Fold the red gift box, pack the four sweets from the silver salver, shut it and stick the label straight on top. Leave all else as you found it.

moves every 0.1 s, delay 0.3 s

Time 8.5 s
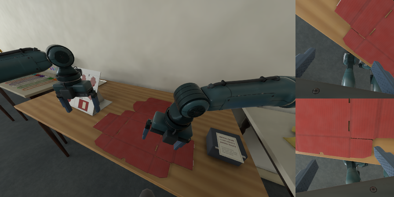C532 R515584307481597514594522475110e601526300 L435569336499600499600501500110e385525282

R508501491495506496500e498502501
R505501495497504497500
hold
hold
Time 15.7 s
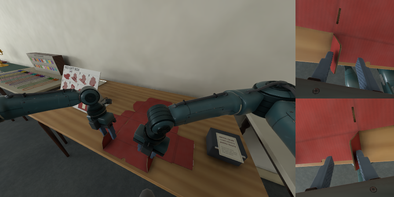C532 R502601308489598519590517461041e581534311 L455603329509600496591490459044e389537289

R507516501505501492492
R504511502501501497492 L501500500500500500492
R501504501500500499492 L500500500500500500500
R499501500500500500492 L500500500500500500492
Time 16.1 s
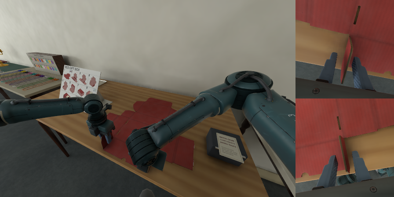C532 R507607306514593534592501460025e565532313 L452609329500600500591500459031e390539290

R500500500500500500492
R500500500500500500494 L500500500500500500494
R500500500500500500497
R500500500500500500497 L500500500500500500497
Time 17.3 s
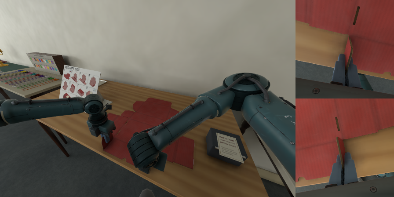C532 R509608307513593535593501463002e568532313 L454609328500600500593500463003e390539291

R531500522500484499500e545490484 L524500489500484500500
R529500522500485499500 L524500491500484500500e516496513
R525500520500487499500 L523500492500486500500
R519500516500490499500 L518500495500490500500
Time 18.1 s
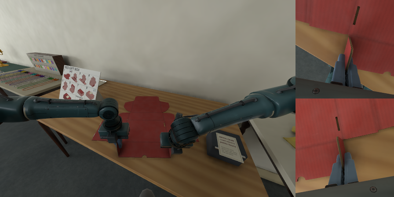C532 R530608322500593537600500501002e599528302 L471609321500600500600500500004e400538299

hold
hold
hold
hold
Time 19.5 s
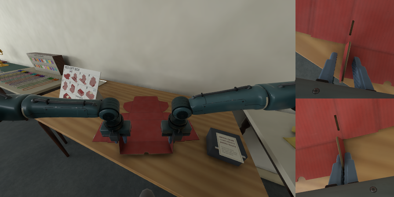C532 R530605326500600503600500502002e598529302 L472606327500598518600500501031e401536299

R500499506481500500500 L500498512509500500500
R500500505485500499500 L499499509507500500492
R500501502492500499500e489503505 L499500505
L500500501501500500492
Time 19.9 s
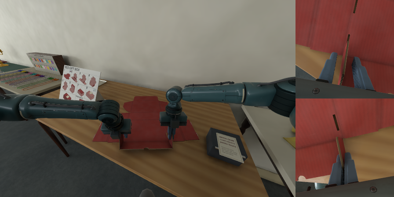C532 R530604329500596471600501501002e591534307 L472604333500594533600500501031e400536299

L500500500500500500492
R500501499499500500500
L500500500500500500494
hold
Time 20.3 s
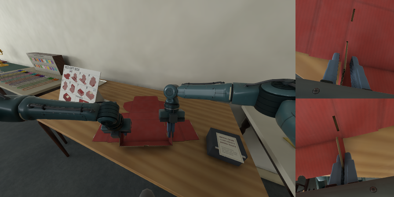C532 R530603331500592462600500501002e589534308 L472604335500593537600500501018e400536299

L500500500500500500497
hold
hold
R500501500499500500528
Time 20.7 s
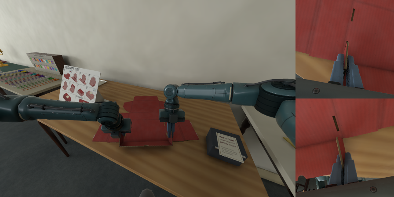C532 R530603331500592462600500501002e589534308 L471604335500593537600500501003e400536299

L501500500500500500497
hold
L500501500
R500500500
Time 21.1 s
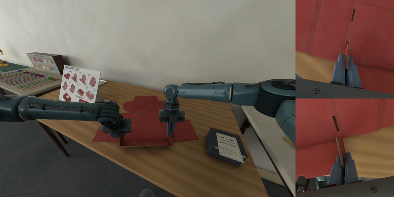C532 R530604330500592461600500501013e588534308 L472604335499593538600500501003e400536299

hold
R500499501 Le501497500
R501491506503500500500 L500502502495500500500
R502481512506500500500 L500502503491500500500
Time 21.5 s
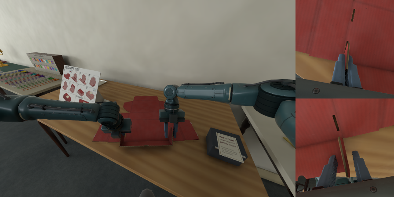C532 R530604330500592461600500501030e588534308 L472604335499592538600500501002e400536299

R504471519509500500500 L500503505486500500500
R509465525512500501515 L500504506482500500500
R524476526514501502500e522484486 L500505507480500499500
R540492524515501504500e535492480 L500506508478500499500
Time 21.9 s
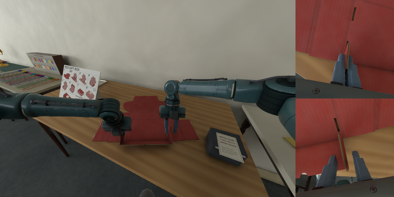C532 R531596335500595469600500502030e589530307 L471604337499596527600500501002e402535300

R548503521514500505500e542501475 L500506508477500500500
R549509518513500505500e539507475 L500507507478500500500
R546517515509500503500 L500507506479500499500
R541522512505500501500 L500507505480500499500
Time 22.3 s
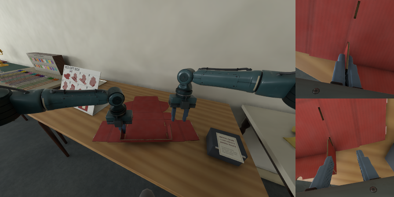C532 R546590346494599490600506501045e602527299 L471606340500600494600500501002e408538304

R531520509 L500507504483500500500
R520515505 L500505503488500500500
R509508502 L500502502494500500500
L500501501498500500500
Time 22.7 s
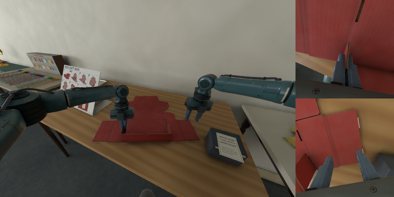C532 R562597351491600499600509502045e612531293 L471609342500594467600500501002e416542308

R500500500
hold
L500501500500500500530
hold
hold
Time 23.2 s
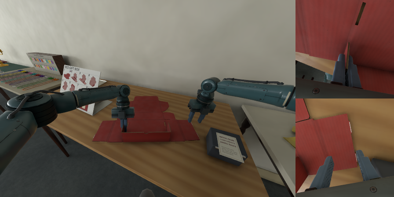C532 R566600352491600500600509502045e614533292 L472609343500591460600500501002e422545310

hold
hold
hold
L500498501
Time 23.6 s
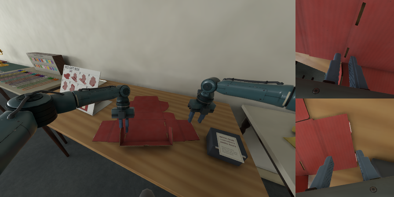C532 R566600352492600499600508502045e614533291 L471610343500591460600500501026e422545310

L499489505503500500500
L498479509508500500513e492484497
L494467515514500500500e486474494
L487462519518499499500e479471490
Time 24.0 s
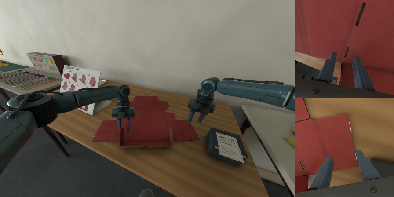C532 R566600352492600499600508502045e613533291 L471609343500592460600500501032e422544310

L470476514518499497500
L453496507516499495500
L447512503513499495500
R500502500 L449521501509500496500
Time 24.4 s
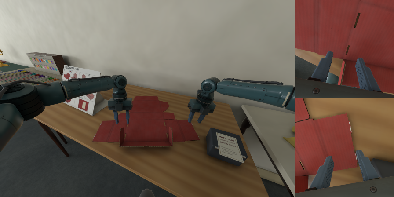C532 R566600352491600499600509502045e613533292 L467595350502598482600499501045e411534305

R503512500 L455528501505500498500
R505523500 L460533500502500500500e481511483
R505528500 L472531500501500500500
R503528500e500509501 L485525500
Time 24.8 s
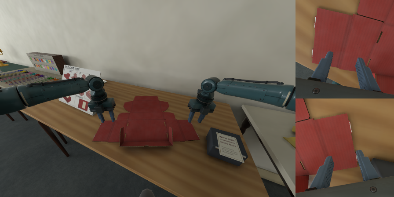C532 R566600352491600500600509502045e614533292 L447599351508600498600492501045e395537295

R498523500e498505502 L497519500
R494517500 L505514500
R490509500 L510508500
R489503500 L511504500
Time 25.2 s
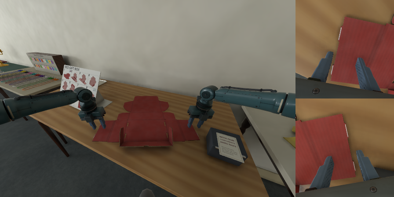C532 R568613352491600499600509502045e613538293 L434614351509600500600491501045e389543290

R491503500500500501500 L511504500
R494503500
hold
hold
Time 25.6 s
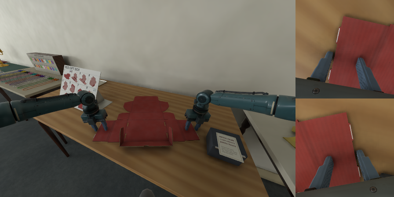C532 R565615352493600500600507501046e611538295 L437615351507600500600493502047e391543292

R496500500 L505500500
R497497500 L505496501
R497493500 L505493501
R496490500 L504490500
R495488500 L505488500
